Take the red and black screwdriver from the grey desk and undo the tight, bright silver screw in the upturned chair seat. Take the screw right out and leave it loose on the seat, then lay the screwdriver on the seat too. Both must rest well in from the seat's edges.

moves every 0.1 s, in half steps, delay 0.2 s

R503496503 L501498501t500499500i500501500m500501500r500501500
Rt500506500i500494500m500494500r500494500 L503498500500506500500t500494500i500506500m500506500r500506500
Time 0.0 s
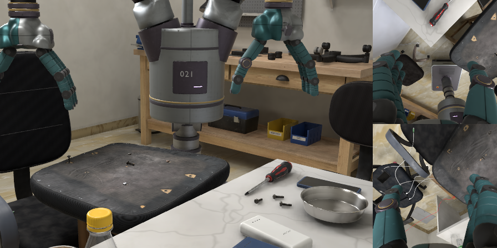C514 R385562573500600501600500508202t500381732i537616735m500616735r463616735e384423673 L568553594500600500400500492202t500620732i537383734m500383734r463383734e572392678

Rt500511500i500489500m500489500r500489500 L502500496500516500500t500488500i500512500m500512500r500512500
R501494501t500511500i500489500m500489500r500489500 L500502492500528500500t500489500i500512500m500512500r500512500
Rt500509499i500489499m500489499r500489499 L498504486500538500500t500490500i500511500m500511500r500511500
Rt500507499i500489499m500489499r500489499 L498506480500548500500t500493500i500511500m500511500r500511500
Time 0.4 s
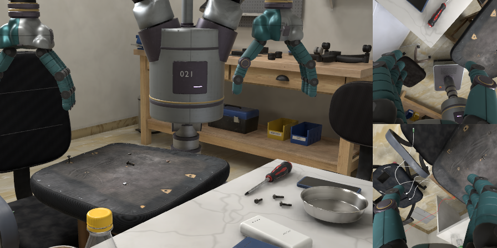C514 R385562573500600501600500508187t500391732i537606735m500606735r463606735e384423673 L568554592500600500400500504186t500609732i537395735m500395735r463395735e573393677

Rt500506500i500489500m500489500r500489500 L499510474499558501500t500494500i500511500m500511500r500511500
Rt500507500i500488500m500488500r500488500 L499510472499568501500t500494500i500511500m500511500r500511500
Rt500508500i500487500m500487500r500487500 L499512472500572500500t500493500i500511500m500511500r500511500
Rt500508500i500488500m500488500r500488500 L496512469500572500500t500492500i500511500m500511500r500511500
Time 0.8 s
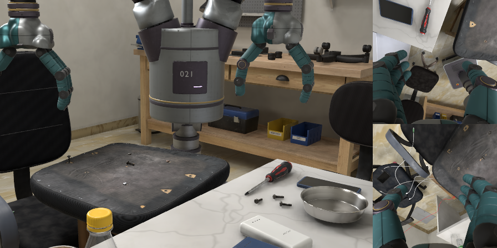C514 R385562573500600501600500508165t500399732i537592735m500592735r463592735e384423673 L567556587500600501412500547165t500601733i537408735m500408735r463408735e577399674

Rt500509499i500488500m500488500r500488500 L496512469499572501500t500491499i500511500m500511500r500511500
Rt500509499i500487500m500487500r500487500 L498510467499572501500t500491499i500511500m500511500r500511500
Rt500510500i500488500m500488500r500488500 L499510469497572500500t500491499i500512500m500512500r500512500
Rt500510500i500488500m500488500r500488500 L497512470497572500500t500490500i500512500m500512500r500512500e523548477
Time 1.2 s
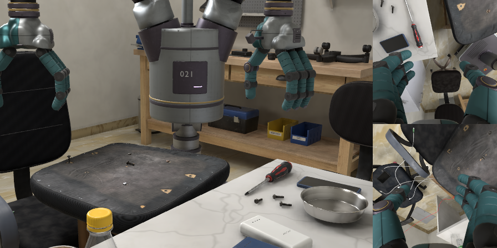C514 R385562573500600501600500508139t500409732i537577734m500577734r463577734e384423673 L566559579500600501451499587142t500591732i537421735m500421735r463421735e582407669

Rt500511500i500488500m500488500r500488500 L497514470497572500500t500489500i500512500m500512500r500512500
Rt500512500i500488500m500488500r500488500 L499516469499572501500t500489500i500512500m500512500r500512500
Rt500512500i500488500m500488500r500488500 L496518469499572501500t500489500i500512500m500512500r500512500
Rt500512500i500488500m500488500r500488500 L496522469497574500500t500489500i500512500m500512500r500512500
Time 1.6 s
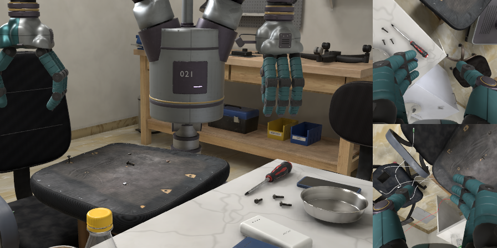C514 R385562573500600500600500508110t500422732i537560734m500560734r463560734e384423673 L565563571500600501513499599113t500579732i537438735m500438735r463438735e586417665

Rt500511500i500488500m500488500r500488500 L497528470497574500500t500489500i500512500m500512500r500512500
Rt500512500i500488500m500488500r500488500 L497532470497572500500t500488500i500512500m500512500r500512500
Rt500512500i500490500m500490500r500490500 L499536469497572500500t500488500i500510500m500510500r500510500
Rt500512500i500495500m500495500r500495500 L496536469497572500500t500488500i500505500m500505500r500505500
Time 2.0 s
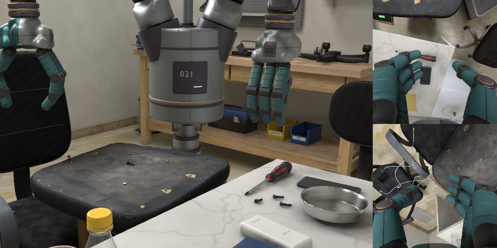C514 R385562573500600500600500508086t500434732i537548735m500548735r463548735e384422673 L564569565500600501560499580089t500568732i537450735m500450735r463450735e588429660

Rt500512500i500497500m500497500r500497500 L496538469496572501500t500488500i500504500m500504500r500504500
Rt500512500 L498540467496574501500t500488500i500502500m500502500r500502500
Rt500512500 L498540467494574500500t500488500
Rt500503499i500497500m500497500r500497500 L496538469496574498500t500494499i500504499m500504499r500504499
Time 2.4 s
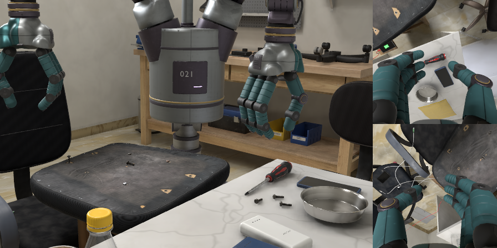C514 R385562573500600500600500508064t500449732i537542734m500542734r463542734e384422673 L563579556499600502596500528067t500552732i537457735m500457735r463457735e587443655

Rt500510498i500493499m500493499r500493499 L496538469496572498500t500498500i500500499m500500499r500501500
Rt500503500i500499500m500499500r500499500 L497538470496570498500t500497500i500501500m500501500
Rt500507499i500498499m500498499r500498499 L497536470494568500500t500498500i500498500m500498500r500498500
Rt500500501i500504501m500504501r500504501 L499532474494560500500
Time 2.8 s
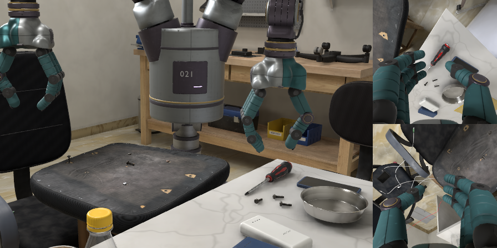C514 R385562573500600500600500508053t500457731i537537734m500537734r463537734e384422673 L562587550500600502598501479061t500548732i537458734m500458734r463458735e583458651

L498526477496550498500i500499500m500499500r500499500
L499518484496540498500
Ri500501500m500501500r500501500 L498512489497528500500
L500506494497516500500
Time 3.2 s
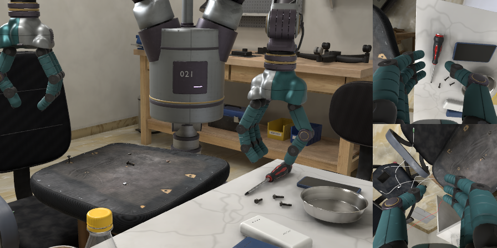C514 R385562573500600500600500508056t500457732i537541735m500541735r463541735e384422673 L561593545500600502582501442061t500546732i537457734m500457734r463457734e578469649

L500502500497506500500
L501496501
hold
hold
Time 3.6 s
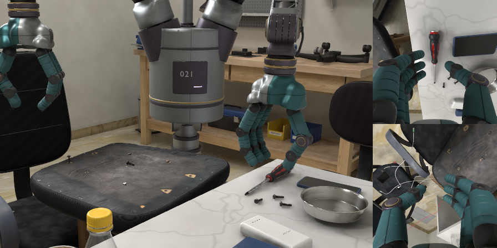C514 R385562573500600501600500508056t500457732i537541735m500541735r463541735e384422673 L561595544500600501577501436061t500546732i537457734m500457734r463457735e577471649

hold
hold
R504492504 L503494506
L503492506
hold
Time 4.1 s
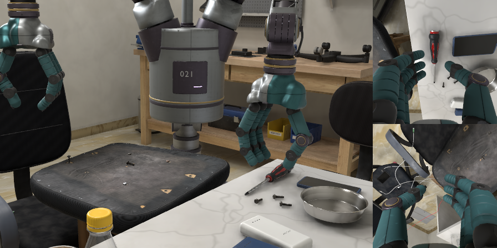C514 R385562573500600501600500508056t500457732i537541735m500541735r463541735e384422673 L561594544500600500577500436061t500546732i537457734m500457734r463457735e577470649

hold
hold
L501498504t500495500i500504500m500504500r500505500
L504502507
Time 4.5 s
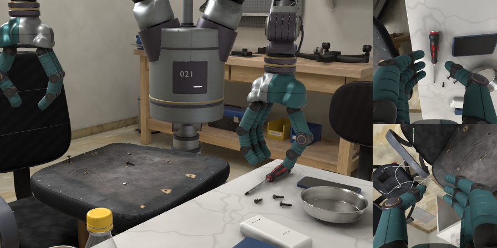C514 R386562573500600501600500508056t500457732i537541735m500541735r463541735e384422673 L561594544500600500577500436061t500546732i537457734m500457734r463457735e577470649

L505504509i500504500m500504500r500505500e503518500
L506504510t500495500i500504500m500504500r500505500
L506504510500500500500t500501500i500499500m500499500r500499500
L507502507t500495499i500502500m500502500r500502500
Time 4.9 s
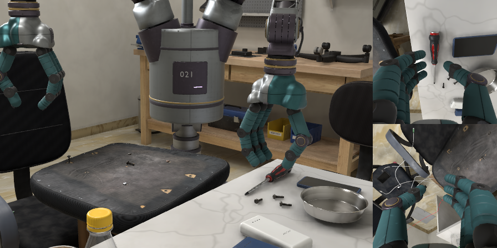C514 R386562573500600501600500508056t500457732i537541735m500541735r463541735e384423673 L562596545500600500577500436051t500541732i537462734m500462734r463463734e579470649

L505504509t500499500i500501500m500501500
L505506509t500496499
L504506507t500490498i500505499m500505499r500506499
L504504504t500500501i500501500m500501500r500501500
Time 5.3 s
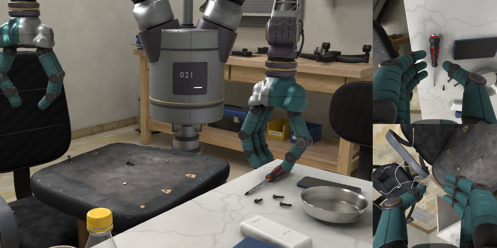C514 R386562573500600501600500508056t500457732i537541735m500541735r463541735e384422673 L563598546500600500577500436047t500538731i537463734m500463734r463464734e581470650

L501506504t500499500i500501500m500501500r500501500
L501508504t500504502m500500501r500498501
L501508504t500502501i500500501m500500501
L503506503
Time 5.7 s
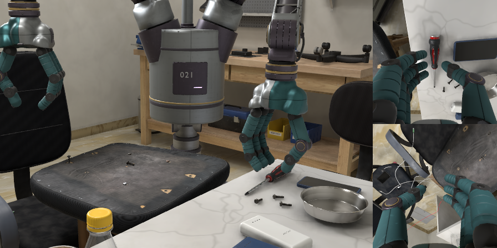C514 R386562573500600501600500508056t500457732i537541735m500541735r463541735e384422673 L563599547500600500577500436043t500536731i537465734m500465734r463466734e581471650

L501506501t500501500r500499500
L500508503
L498508504
L501506504
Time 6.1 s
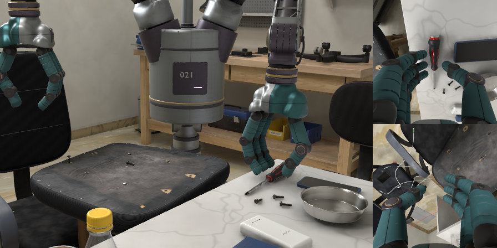C514 R386562573500600501600500508056t500457732i537541735m500541735r463541735e384422673 L563602546500600500577500436045t500538732i537465735m500465735r463465735e580473649

L503506503
L503506503
L501508504
L501508504
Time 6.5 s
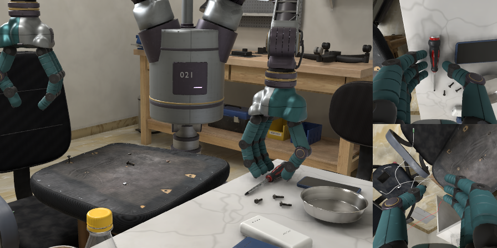C514 R386562573500600501600500508056t500457732i537541735m500541735r463541735e384422673 L563604546500600500577500436045t500538732i537465735m500465735r463465735e579475649

L501508504
L501506501
L501496504
hold
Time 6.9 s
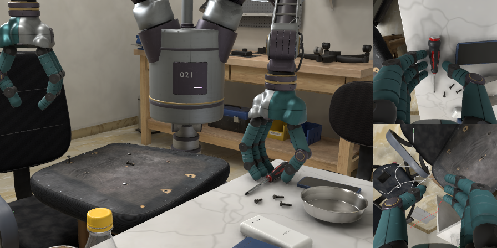C514 R386562574500600501600500508056t500457732i537541735m500541735r463541735e384422673 L563605546500600500577500436044t500537732i537465735m500465735r463464735e579476649

hold
hold
hold
hold
L500500500t500495500i500505500m500505500r500505500
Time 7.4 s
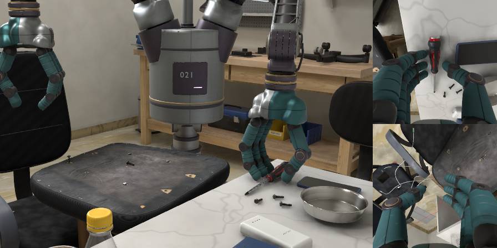C514 R386562573500600501600500508056t500457732i537541735m500541735r463541735e384422673 L563605547500600500577500436044t500537732i537465735m500465735r463465735e579476649

L499502499
Li500505500m500505500r500505500
Lt500495500i500505500m500505500r500505500
Li500505500m500505500r500505500
Lt500495500i500501500m500505500r500505500
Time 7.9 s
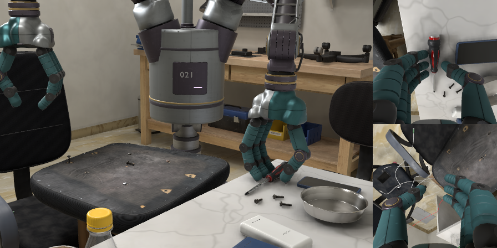C514 R386562573500600501600500508056t500457732i537541735m500541735r463541735e384423673 L563605546500600500577500436036t500534732i537469735m500470735r463469735e578477649

Lt500495500m500505500r500505500
Lm500505500r500505500
L501504504t500495500m500505500r500505500
Lt500495500m500506500r500505500
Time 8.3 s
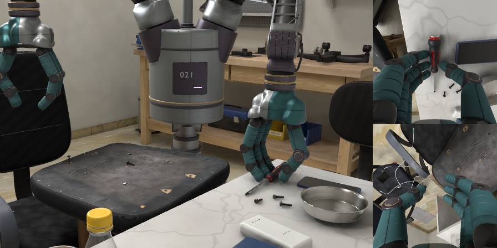C514 R386562573500600501600500508056t500457732i537541735m500541735r463541735e384423673 L563605546500600500577500436026t500529732i537470735m500475735r463475735e578477649

Lt500495500m500500499r500505500
Lt500500499m500499500r500505500
Lt500501500r500505500
Lr500505500
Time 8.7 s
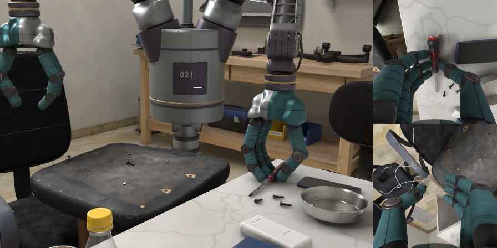C514 R386562573500600501600500508056t500457732i537541735m500541735r463541735e384423673 L563605546500600500577500436020t500526732i537470735m500477735r463481735e578476649

Lr500505500
Lr500505500
Lm500501500r500501500
Lt500494498i500503499m500504499r500502499
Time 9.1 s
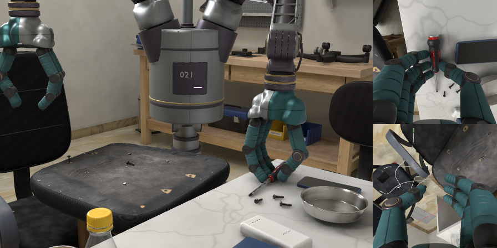C514 R386562573500600501600500508056t500457732i537541735m500541735r463541735e384423673 L563605546500600500577500436021t500527732i537471735m500477735r463486735e578476649

Lt500488496i500507498m500507498r500505497
L501504504500502500500t500484494i500509497m500508497r500507496
Lr500507497
hold
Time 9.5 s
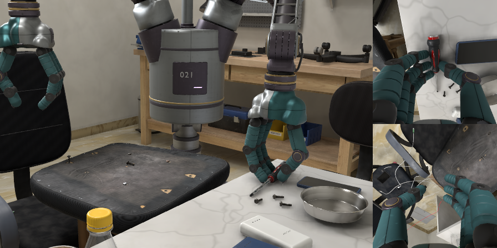C514 R386562573500600501600500508056t500457732i537541735m500541735r463541735e384423673 L563606546500600500577500436018t500525731i537472734m500479734r463487734e578476649

hold
L501498504
L501496504
L501490504
R503494503500502500500 L501480504t500491497i500505499m500505499r500504499
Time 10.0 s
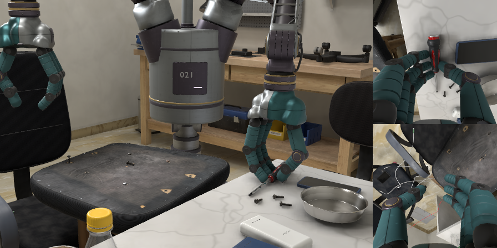C514 R386562573500600501600500508056t500457732i537541735m500541735r463541735e384423673 L563606546500600500577500436017t500525731i537472734m500479734r463487734e578476649

R507490502500510500500 L500452506500498503500t500490497
R514484501500522500500 L497426505498496507500t500488496i500506498m500506498r500506498
R524478500499536501500 L485414510496486522500t500487495i500508498m500507497
R531474496499548501500 L469420517496474541500t500486494m500508497r500507497
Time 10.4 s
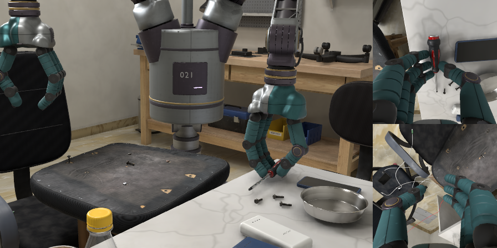C514 R387561573500600501600500500056t500457732i537541735m500541735r463541735e385421673 L562598546499600499577500437018t500525731i537472734m500479735r463487734e583468650

R539468495500558500500 L465434521497468548500
R544464493500568500500 L456446520500464551500
R546462491500576500500 L448458523504462550500
R549462491500580500500 L445464522509462549500
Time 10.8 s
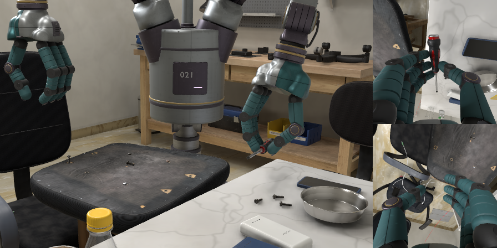C514 R394555571500600500590500457056t500457732i537541735m500541735r463541735e392415672 L553584550470595491586523455017t500525731i537472734m500479734r463487734e602458658

R549460491500582500500 L439470522513462547500
R549462491501582499500 L436474522514460546500e551550524
R549466491501582499500 L431476522519460545500
R549468491501584499500 L431472522523462544500
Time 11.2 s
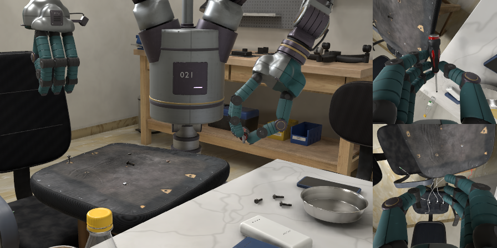C514 R404548569500600499547500412056t500457732i537541735m500541735r463541735e402409670 L539578554445582485584553484017t500525731i537473734m500479734r463487734e616461665

R550468490500584500500e543494483 L428472519524464542500
R550470490500582500500 L428474516527466543500
R549474491500582500500 L425478516532468541500
R550476490500582500500 L426480513533470540500
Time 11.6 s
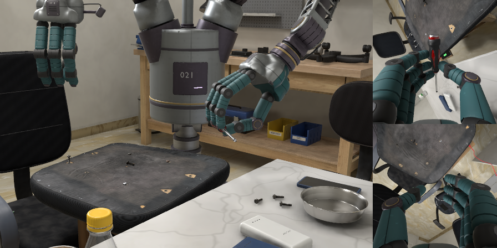C514 R415542566500600500484500401056t500457732i537541735m500541735r463541735e411405668 L523572557428567480564574518017t500525731i537473734m500479734r463487734e622467669

R549480491500582500500 L424484511533470540500
R549482491499582499500 L424486511536472540500
R550482493499582499500 L424488508537474539500
R550484493499582499500 L423492504537476539500
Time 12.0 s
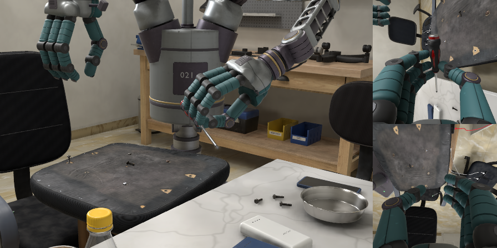C514 R425538564500600500428500431056t500457732i537541735m500541735r463541735e422402666 L506569559417551478535579550017t500525731i537473734m500479734r463487734e623477670

R550488490500582500500 L422496503540478539500
R550492490500582500500 L423498501543480539500
R550494490500582500500 L421500498542482538500
R549494491500582500500 L421502498542484538500
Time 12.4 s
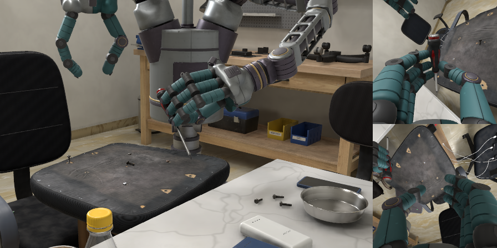C514 R436536561500600500401500488056t500457732i537541735m500541735r463541735e434401663 L489568559409534476504564577017t500525731i537473734m500479734r463487734e618490668

R547494493500582500500e548512484 L419504497543484536500
R547496493499580501500 L421510495545486535500
R546498491499578501500 L424516496543488534500
R544500493497572500500 L431526495539490532500
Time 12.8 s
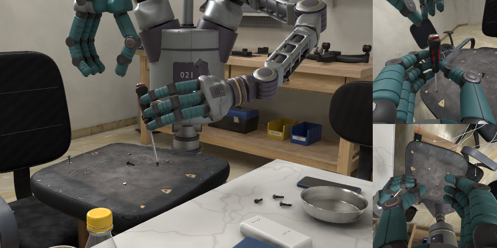C514 R446535559500600501413500550056t500457732i537541735m500541735r463541735e445401661 L472569558405518475482533593017t500525731i537473734m500479734r463487734e608504665

R537498494499562501500 L451534496528492523500
R531498496500550500500 L472536501515494514500
R524498497500538500500 L490532501
R517498498499526501500 L497528503
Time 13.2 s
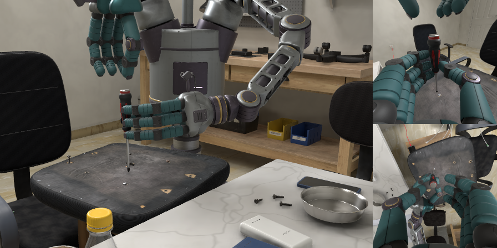C514 R455536557500600500447500585056t500457732i537541735m500541735r463541735e454403660 L461576557404507474475508596017t500525731i537473734m500479734r463487734e596517664

R507496502499512501500 L500514503
hold
R500496503
L500496503
